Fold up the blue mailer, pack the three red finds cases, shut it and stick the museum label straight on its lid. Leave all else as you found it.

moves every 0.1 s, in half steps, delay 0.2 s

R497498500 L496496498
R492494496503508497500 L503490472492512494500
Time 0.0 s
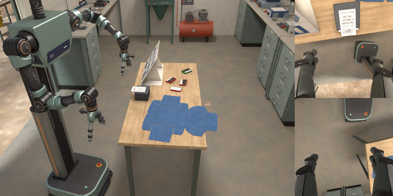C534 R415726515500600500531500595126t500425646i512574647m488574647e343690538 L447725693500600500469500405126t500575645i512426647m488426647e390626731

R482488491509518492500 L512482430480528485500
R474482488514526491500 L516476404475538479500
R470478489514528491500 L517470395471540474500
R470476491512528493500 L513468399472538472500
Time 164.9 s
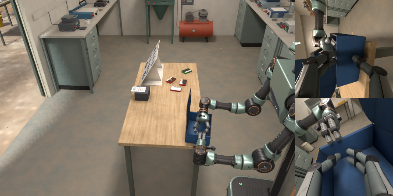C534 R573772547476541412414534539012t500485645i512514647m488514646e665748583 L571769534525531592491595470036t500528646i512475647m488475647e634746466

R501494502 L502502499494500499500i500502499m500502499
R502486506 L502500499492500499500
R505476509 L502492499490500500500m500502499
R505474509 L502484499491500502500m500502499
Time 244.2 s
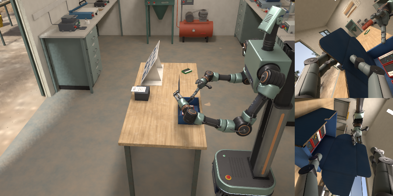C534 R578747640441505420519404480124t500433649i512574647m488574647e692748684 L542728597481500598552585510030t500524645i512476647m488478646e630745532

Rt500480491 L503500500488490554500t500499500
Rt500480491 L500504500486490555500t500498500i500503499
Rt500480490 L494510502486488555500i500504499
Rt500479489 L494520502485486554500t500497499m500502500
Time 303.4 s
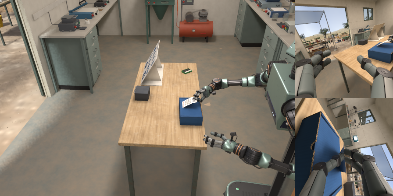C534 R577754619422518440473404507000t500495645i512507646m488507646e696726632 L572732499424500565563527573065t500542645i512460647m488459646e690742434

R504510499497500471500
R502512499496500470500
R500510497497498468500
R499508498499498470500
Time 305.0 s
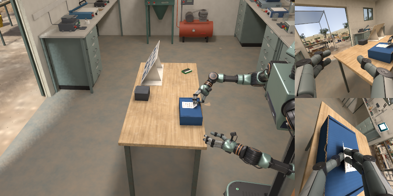C534 R577760619442553438427433511000t500493645i512508646m488510647e686726633 L572732499424500565563527573065t500542645i512460647m488459646e690742434

R492496499496500464500t500477499i500515500m500515500
R492498499496500464500t500477499m500512500
R492498499498500466500t500482498
R493500498498500466500
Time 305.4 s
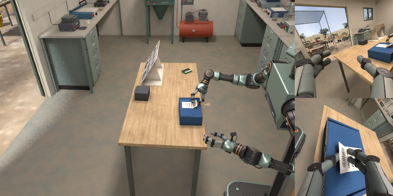C534 R575760620458565436411456513031t500475644i512522646m488523647e674729630 L572732499424500565563527573065t500542645i512460647m488459646e690742434

R494502499497500468500t500491500
R494502499497500471500t500496501
R494502499498500473500t500500502
R496500498499498477500t500503502
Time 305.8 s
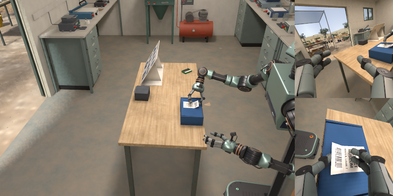C534 R574761620473571435404477514044t500464643i512525646m488525647e660729626 L572732499424500565563527573065t500542645i512460647m488459646e690742434

R496500498500500482500t500506502
R497504497500500487500t500506500i500494499m500493499
R500506497500500490500t500518496i500486496m500485496
R500508497499502493500t500527491i500479493m500477492
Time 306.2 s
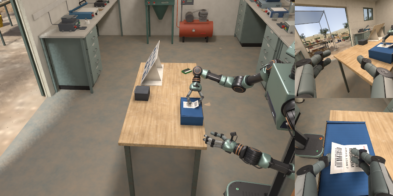C534 R573760620486574434401493513044t500465646i512525646m488526646e652727624 L572731499424500565563527573065t500542645i512460647m488459646e690742434

R499508498499502496500t500523493i500485495m500482494
Rt500514496i500489498m500488498
Rt500501501i500499502m500495500
Rt500495503i500504503m500498501
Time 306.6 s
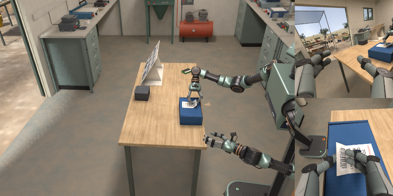C534 R573761619489574434401497513006t500485640i512506641m488512642e650727623 L572732499424500565563527573065t500542645i512460647m488459646e690742434

Rt500489501i500500499m500500499
Rt500479503m500500499
Rt500476503
Rt500476502
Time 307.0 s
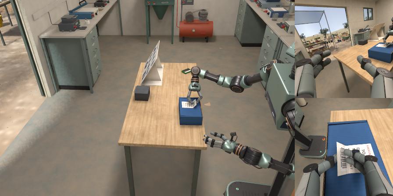C534 R573761620489574433401497513011t500481641i512507642m488510643e650727623 L572732499424500565563527573065t500542645i512460647m488459646e690742434

Rt500476500
Rt500476498m500504503
Rt500476497
Rt500481497
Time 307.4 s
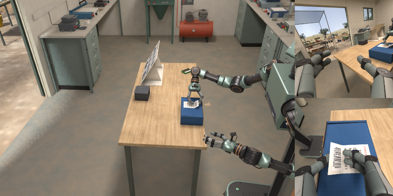C534 R573761620489574434401497514034t500455644i512505641m488506640e650727623 L572732499424500565563527573065t500542645i512460647m488459646e690742434

Rt500500501
Rt500511502
Rt500514503
hold
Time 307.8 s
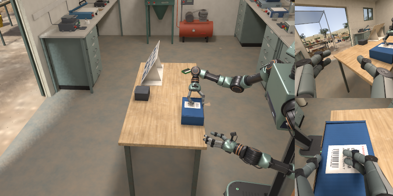C534 R573761620489574434401497514051t500438642i512505641m488507641e650727623 L572731499424500565563527573065t500542645i512460647m488459646e690742434

hold
R502500499t500515502i500522506m500529506
R502498499t500509501i500534506m500543505
R502496499i500533505m500547504
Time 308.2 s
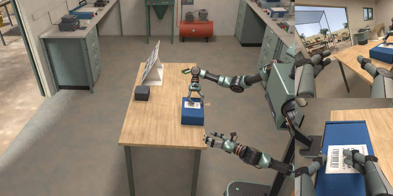C534 R573761620489574434401498514040t500450644i512506641m488507641e650727623 L572732499424500565563527573065t500542645i512460647m488459646e690742434

R499498498m500541500
R499498498m500529498
R500496500
R502492499m500501500
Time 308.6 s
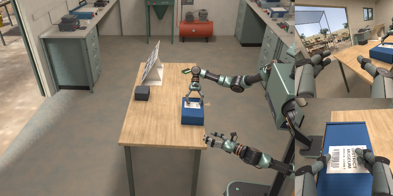C534 R573760620489574434401497514072t500458645i512540647m488556645e650727623 L572732499424500565563527573065t500542645i512460647m488459646e690742434

R502490499501500502500m500484502
R502488499501502504500m500481502
R497488500501504507500m500484502
R494490499502506509500
